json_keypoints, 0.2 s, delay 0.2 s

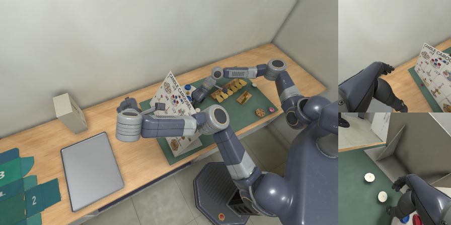R 538 -122 79, 1 -1 -100, 15 99 0, 48, tips 15 15 124, 24 78 125, 6 78 125, -10 41 64, -21 39 58. L 601 290 388, 2 -23 -97, -93 35 -10, 96, tips 15 12 123, 21 -106 124, 4 -106 125, -13 -107 122, -28 -104 102. Base. Camera 297 474 981, 32 -40 -86, -74 -67 4
{"right": {"points": [537.1, -120.9, 199.3, 532.7, -155.5, 79.5, 543.4, -87.8, 79.2], "thumb": [14.7, 14.8, 124.4], "index": [23.9, 78.2, 125.2], "middle": [6.3, 78.4, 125.4], "ring": [-9.8, 41.4, 63.8], "little": [-21.2, 39.3, 58.1]}, "left": {"points": [598.4, 317.3, 504.4, 546.9, 310.1, 381.7, 654.8, 269.4, 393.5], "thumb": [15.1, 12.0, 123.1], "index": [21.1, -105.7, 124.2], "middle": [4.0, -106.2, 125.3], "ring": [-12.5, -106.9, 121.6], "little": [-28.1, -104.4, 102.2]}, "base": [0.0, 0.0, 0.000]}

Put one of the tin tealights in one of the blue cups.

{"right": {"points": [523.6, -117.1, 188.0, 518.6, -151.4, 68.1, 529.1, -83.7, 67.9], "thumb": [14.8, 15.3, 124.4], "index": [23.8, 78.1, 125.2], "middle": [6.2, 78.6, 125.4], "ring": [-9.8, 40.0, 66.2], "little": [-20.8, 39.0, 59.3]}, "left": {"points": [598.9, 317.5, 504.4, 547.3, 310.4, 381.8, 655.3, 269.7, 393.5]}}
